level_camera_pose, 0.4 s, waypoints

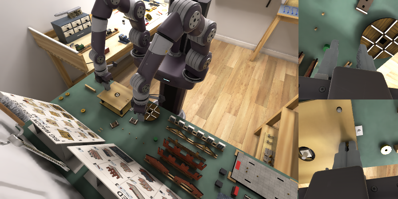R -255 663 640, 3 100 -2, -82 3 57, 4. L -30 616 407, 1 100 0, 21 0 98, 34. Base. Camera 1508, 1 77 64, 100 -1 0
R436666410503600498418503557004 L493654352501600500521500598034 B500500500

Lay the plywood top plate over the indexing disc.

R436667410503600498418503557000
